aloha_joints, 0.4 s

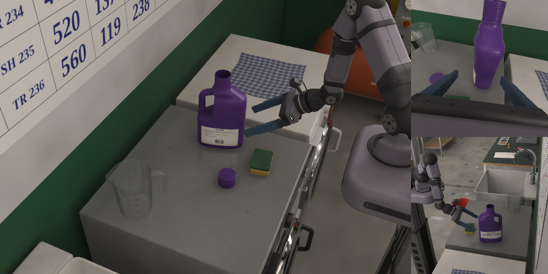R joints 43 43 136 -54 -56 5, 484 -142 129, 82 15 -55, 15 -99 -4, 128. Torso joints 921. Camera 162 958 1053, 31 -69 -66, -91 -41 1
[0.742, 0.743, 2.367, -0.940, -0.971, 0.082, 1.00, 0.921]

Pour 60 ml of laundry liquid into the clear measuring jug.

[0.938, 0.935, 2.174, -1.240, -1.208, 0.049, 1.00, 0.921]
